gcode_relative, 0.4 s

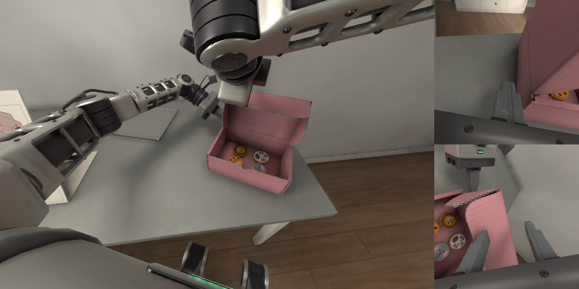R 449 38 267, 78 -9 -62, 61 -6 79, 54. L 551 85 77, -11 -86 -50, -99 13 0, 0. Base. Head 15 48. Camera 116 20 420, 65 17 -74, 25 -97 0

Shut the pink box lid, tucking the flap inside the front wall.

T1 G91 G1 X0.0 Y0.0 Z0.0 A0.0 B0.0 C0.0 S53.9
T2 G91 G1 X-4.6 Y-21.1 Z-19.0
